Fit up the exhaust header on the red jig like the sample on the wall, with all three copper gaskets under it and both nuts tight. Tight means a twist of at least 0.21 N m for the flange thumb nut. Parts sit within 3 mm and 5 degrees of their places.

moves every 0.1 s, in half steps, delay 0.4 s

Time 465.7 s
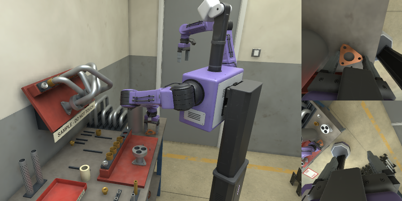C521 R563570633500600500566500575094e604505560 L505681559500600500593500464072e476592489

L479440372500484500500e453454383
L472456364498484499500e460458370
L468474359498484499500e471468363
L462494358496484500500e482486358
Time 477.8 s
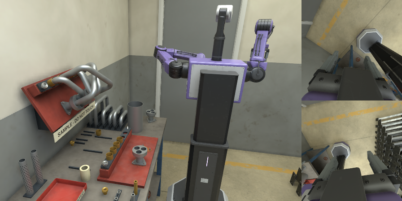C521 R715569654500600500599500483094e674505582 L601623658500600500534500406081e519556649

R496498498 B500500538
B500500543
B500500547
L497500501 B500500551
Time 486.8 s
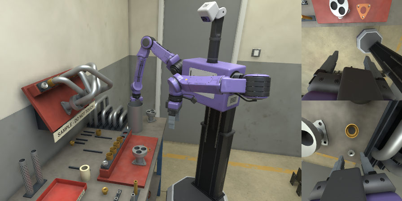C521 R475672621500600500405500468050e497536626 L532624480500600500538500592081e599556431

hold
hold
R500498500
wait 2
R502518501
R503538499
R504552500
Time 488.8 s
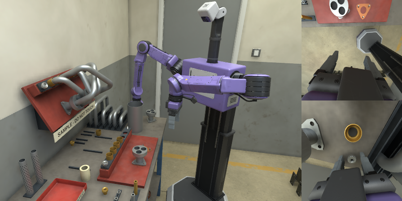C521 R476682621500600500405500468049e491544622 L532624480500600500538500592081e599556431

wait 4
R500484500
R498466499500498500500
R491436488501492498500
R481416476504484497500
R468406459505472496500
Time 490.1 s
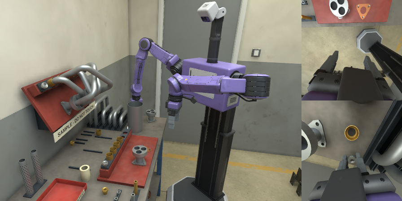C521 R475676620500600501406500466027e495538623 L532624480500600500538500592081e599556431

R441436420510450490500
R442440415510450490500
R441442413509450489500
R443444409507450488500
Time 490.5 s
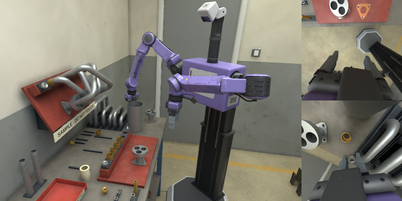C521 R468662612502600505415505448027e499530620 L533624480500600500538500592081e599556431

R446446404504450489500
R451448398500450491500
R460450394498450492500
R475454388492450493500
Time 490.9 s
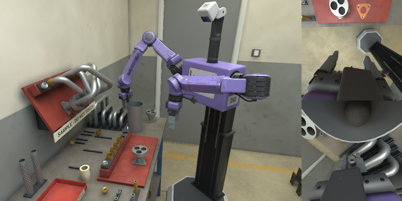C521 R458651598506599513435514425027e498529616 L532624480500600500538500592081e599556431

R491460383489450494500
R514470384488452498500
R533480386484452500500e495500484
R553492392483452502500e498500487
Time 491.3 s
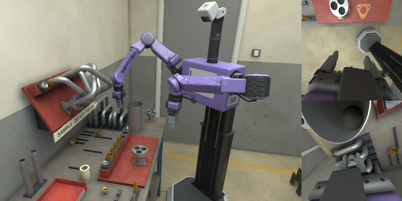C521 R449643583508598517458518411027e495531610 L532624480500600500538500592081e599556431

R565504399483452502500
R572520407483452502500
R575536414485450503500
R569556424486452504500
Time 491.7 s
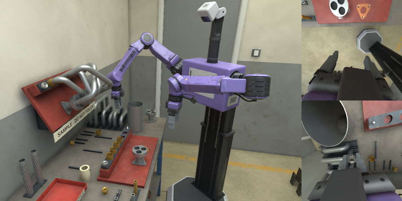C521 R450637565506599513484514402027e493531605 L532624480500600500538500592081e599556431

R562574438488456505500
R544586458490466501500
R530586475493476501500
R514562487
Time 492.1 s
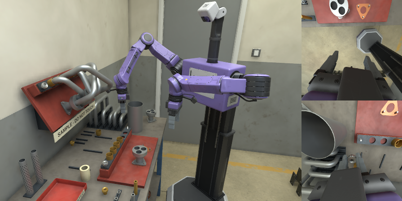C521 R460640549502600506510505401027e492532602 L533624480500600500538500592081e599556431

R507536495
hold
R502504501
hold
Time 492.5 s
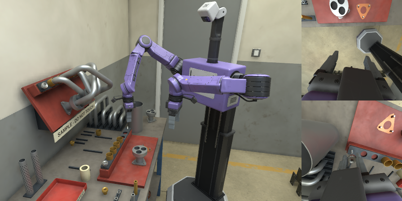C521 R468651541500600501530501405027e489536595 L533624480500600500538500592081e599556431

hold
hold
hold
hold
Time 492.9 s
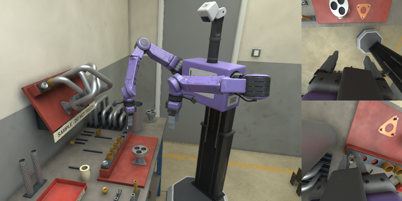C521 R469656540500600500533500406027e487538593 L532624480500600500538500592081e599556431

R500500500
R497502501
R492504502
R489506503
R488508505
R491508504
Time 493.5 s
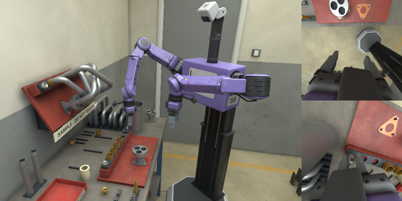C521 R469656540500600500533500406027e487539593 L532624480500600500538500592081e599556431

R492510502499500502500
R495510502
R496512503
R499514502
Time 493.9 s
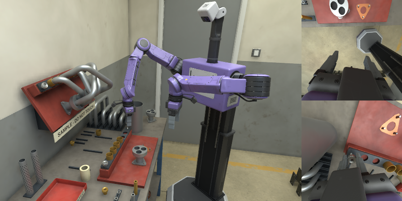C521 R467657541500600500533500406027e487540594 L532624480500600500538500592081e599556431

R500514500
R500514500
R500514500
R500514500
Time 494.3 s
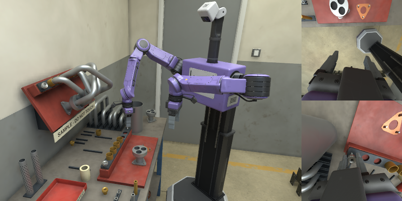C521 R466659541499600499533500406027e486541593 L532624480500600500538500592081e599556431

R500514500
hold
R500500500
hold
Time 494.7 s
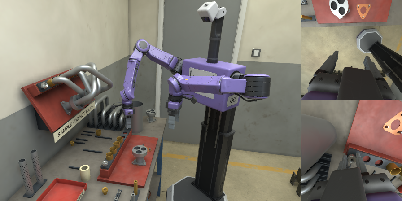C521 R466661541499600499533500406027e486542592 L532624480500600500538500592081e599556431

hold
hold
hold
hold
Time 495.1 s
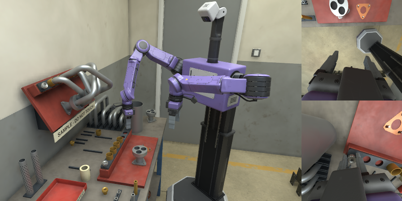C521 R466662541499600499533500406027e485542592 L533623480500600500538500592081e599556431

R502500501500544500500
R502500501501588498500
R502500501499624497500
R502500501499638497500
R502500501498642499500
R502500501498644499500
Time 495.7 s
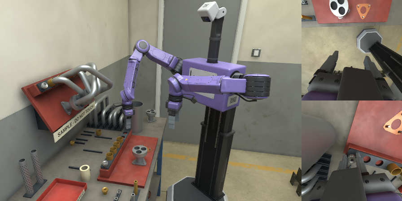C521 R466662541499600499529500404027e486542591 L532624480500600500538500592081e599556431

R502500501498644499500
R502500501498638499515
R502500501498602499511
hold
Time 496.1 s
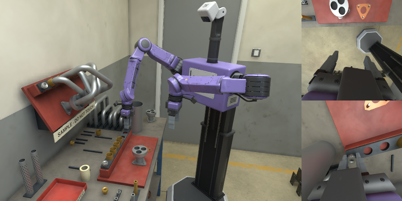C521 R466662541499600499461499408027e489537583 L532624480500600500538500592081e599556431

hold
R500500500500502500500
R500500500502460501500
R500500500502418501500
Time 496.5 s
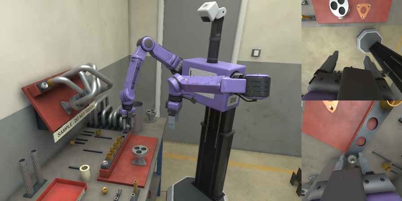C521 R466662541499600499410499457040e493534575 L532624480500600500538500592081e599556431

R500500500502386501500
R500500500502370501500
R497500501502364501500
R498500499502362501500
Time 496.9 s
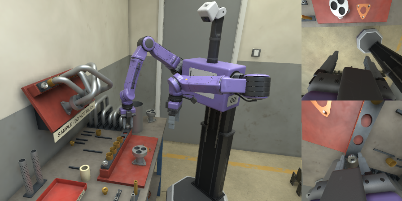C521 R466662541499600499406499466038e494534574 L532624480500600500538500592081e599556431

R498498499501362503500
R500498500501364503500
R500498500501364503500
R499500502502364501500
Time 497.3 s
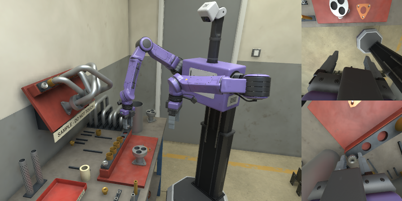C521 R466662541500600500449499414038e490537581 L532624480500600500538500592081e599556431

R499500502502362501500
R499500502502362501500
R500500500502362501500e484542550
R500500500500370500500
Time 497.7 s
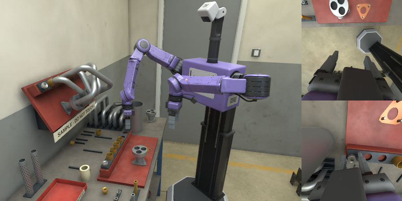C521 R466662541499600500511500401038e486541590 L532624480500600500538500592081e599556431

R500500500500404500500
R498500499500444500500
hold
R500500500500492500476
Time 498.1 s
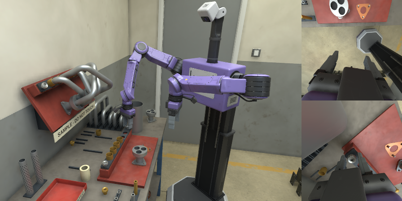C521 R466662541499600500582501442038e483547597 L532624480500600500538500592081e599556431

hold
hold
hold
R502500501500508500500
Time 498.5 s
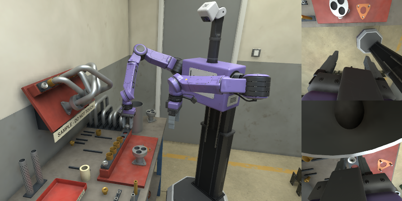C521 R466662541499600500598501480038e482550601 L532624480500600500538500592081e599556431

R502500501500540500500
R502500501498578499500
R502500501498610499500
R502500501498626499500
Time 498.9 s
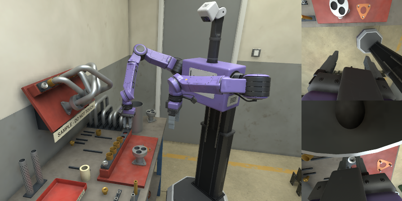C521 R466662541499600500598501481026e482550602 L532624480500600500538500592081e599556431

R502500501498632499500
R502500501498632499500
R502500501498634499500e516470454
R502500501498634499500
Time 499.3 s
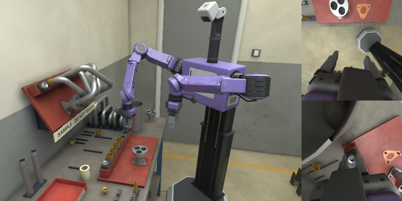C521 R466662541499600499583501444026e483548599 L532624480500600500538500592081e599556431

R503500499498634499500
R503500499498632499500
R503500499496632498500
R503500499496632498500
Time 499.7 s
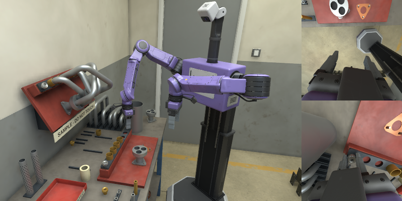C521 R466662541499600500526500404026e485542592 L532624480500600500538500592081e599556431

R502500501496634498500
R502500501498626499514
R502500501498594499512
hold
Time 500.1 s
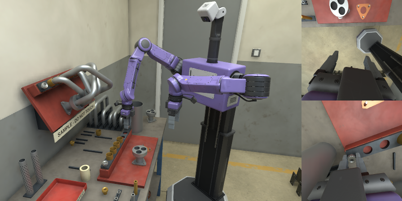C521 R466662541499600500456499410026e489538583 L532624480500600500538500592081e599556431

hold
R500500500500500500500
R500500500500462500500
R501500498502422501500
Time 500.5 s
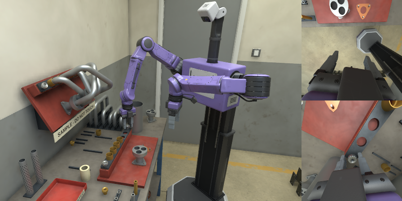C521 R466662541499600499412499452038e492535576 L533624480500600500538500592081e599556431

R500500500502390501500
R500500500502376501500
R500498500502370501500
R499500502502368501500
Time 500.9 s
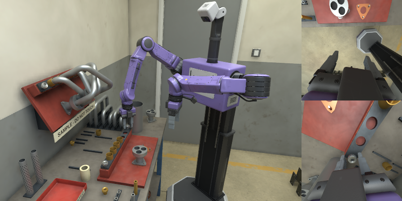C521 R466662541499600499414499449038e493535575 L532624480500600500538500592081e599556431

R499500502501368503500
R500500500499368502500
R498498499500368500500
R498498499502368501500
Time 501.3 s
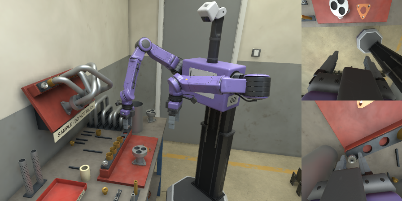C521 R466662541499600500463500407038e489537582 L532624480500600500538500592081e599556431

R498500499502368501500
R500500500501368503500
R500500500502368501500
R500500500502376501500e488536542
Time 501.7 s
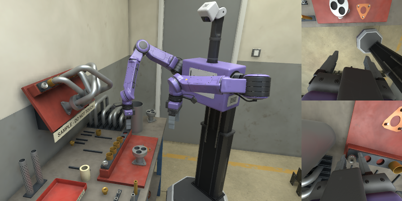C521 R466662541499600500534500406038e486542591 L533624480500600500538500592081e599556431

R500500500500408500500
hold
hold
R500500500500492500476
